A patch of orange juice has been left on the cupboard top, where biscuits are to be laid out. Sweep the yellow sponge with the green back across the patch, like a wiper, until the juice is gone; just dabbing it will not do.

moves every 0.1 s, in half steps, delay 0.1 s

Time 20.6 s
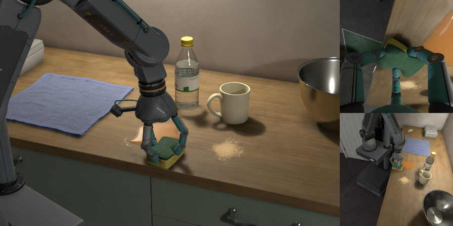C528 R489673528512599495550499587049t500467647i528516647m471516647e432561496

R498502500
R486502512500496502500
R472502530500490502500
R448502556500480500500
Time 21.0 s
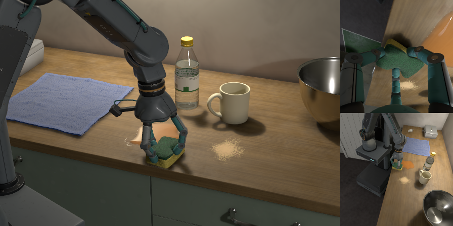C528 R488674529511599495549499587049t500467647i527516647m470515647e432561496

R426500576500472500500
R408500586500466500500
R400500586500466502500
R412502576502470502500
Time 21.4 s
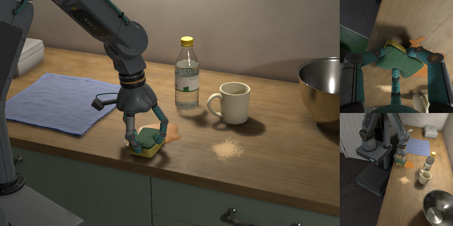C528 R475674542513599496534499594049t500467647i527515647m470515647e427560501

R432502564502476502500
R480502544502488502500
R530500522500500502500
R576502496500514502500
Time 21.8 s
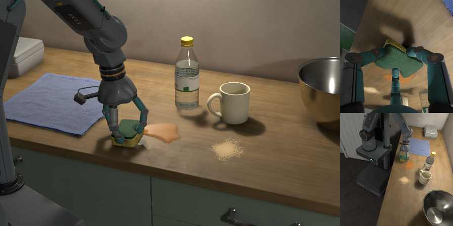C528 R466674552513599498523499597049t500467647i527515647m470515647e421560505

R604500472502524500500
R610502450502528500500
R606500434500530500500i495499499
R594500440500526500500
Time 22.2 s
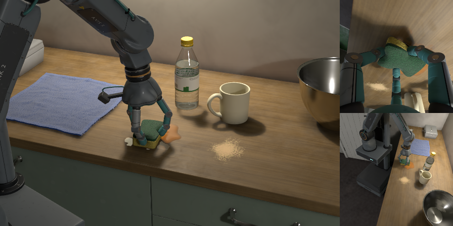C528 R482674547511599497536499593050t500467647i530515647m472516647e429563506

R584500458500522498500
R556502494500510498500
R526502530500500498500
R492500558500488498500
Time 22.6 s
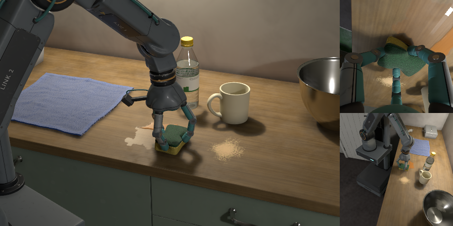C528 R495674543511599495546499589050t500467647i530515647m472516647e437566504

R464500574500480500500
R440500582500474500500
R426500586500470500500
R424500586500470500500
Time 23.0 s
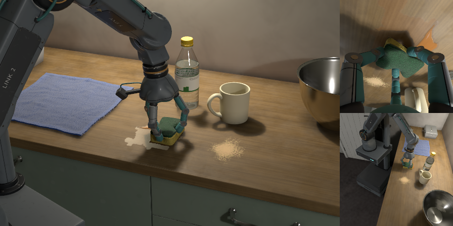C528 R488674555512599496536499593050t500467647i528516647m470515647e435568510

R430502586500470500500
R446502580500476502500
R466502568502480502500
R500500540502492502500
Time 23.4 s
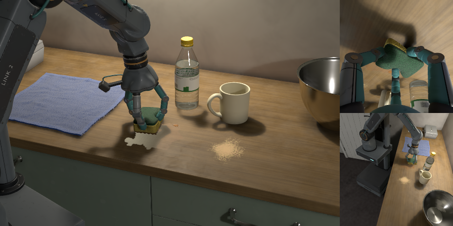C528 R477674569513599498521500598049t500467647i528515647m470515647e430569516

R536500508502504500500
R570502470500518500500
R594502440500528500500
R606500418500534500500
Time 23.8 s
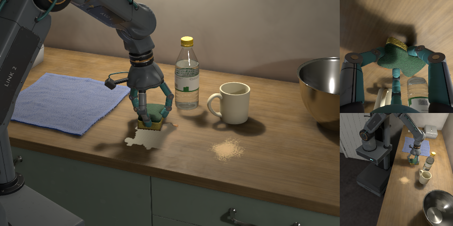C528 R483674570512599497524499597050t500467647i530516647m472516647e432571519

R606500408500534500500
R592500414500532500500
R572502426500526500500
R546500450
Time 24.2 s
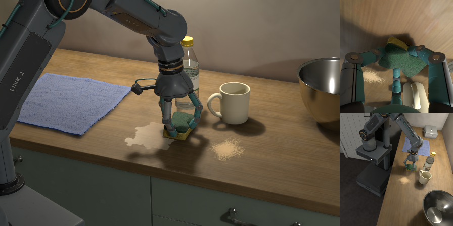C528 R500674557511599496543499590050t500467647i530516647m472516647e441573513

hold
R508500488500502498500
hold
hold
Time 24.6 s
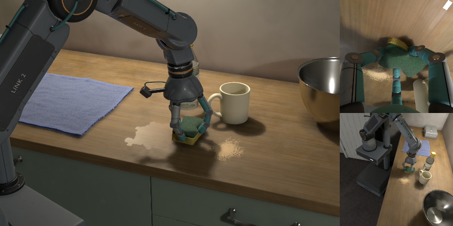C528 R504673552511599495547499588050t500468647i530516647m472516647e444574511

R504488494
R506470492
R512446486500494500500
R520426476500486500500
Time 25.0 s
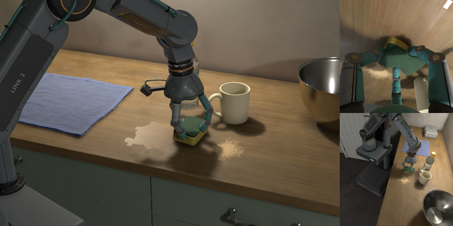C528 R505671551511599495547499588050t500467647i530516647m472516647e444573510

R536426458500478500500
R552436442500472500500
R568458428500466500500
R578476426500462500500
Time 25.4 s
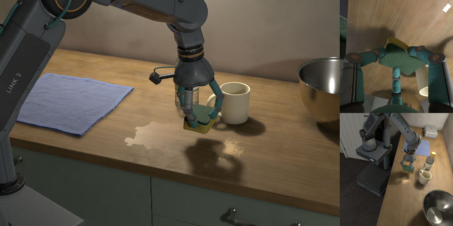C528 R512659544512599497535499594050t500467647i529516647m472516647e443570505

R590488436498460500500
R598494454498458500500
R604496486500456500500
R604498514500454500500
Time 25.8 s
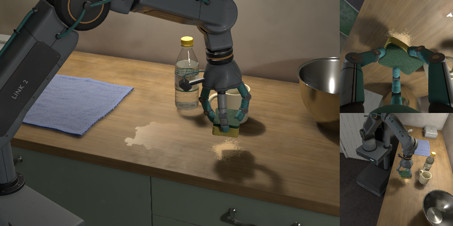C528 R528657535512599499511499599050t500467647i529516647m472516647e451574500

R600502542500454498500
R594510556500456498500
R582530558502460496500
R568550552502462496500
